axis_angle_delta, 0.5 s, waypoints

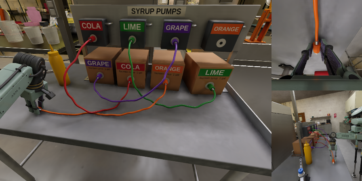R 544 580 26, -1 38 -93, -100 -3 0, 24. Camera 241 22 428, 79 20 -57, 25 -97 0

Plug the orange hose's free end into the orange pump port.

position: -0.4 -0.6 1.2; rotation: 0.17 -0.69 -0.70 0.7; gripper: 0.0
